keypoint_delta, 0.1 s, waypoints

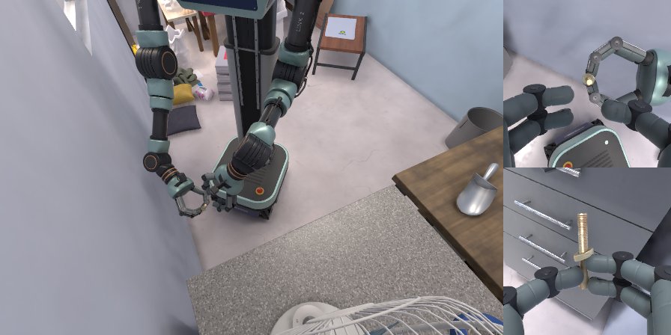R -193 721 302, 67 32 -67, -61 -28 -74, 2, tips 0 -12 130, 12 7 130, -12 8 130. L -148 647 312, -57 81 -14, -65 -33 68, 23, tips 0 21 129, 12 -19 131, -12 -19 131. Camera 1455, -4 84 55, 100 4 0

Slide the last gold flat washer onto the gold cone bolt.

R501501506504489501507502508t500508496i500494496m500492495 L502508498483484505485491497t500501501i500500500m500500500
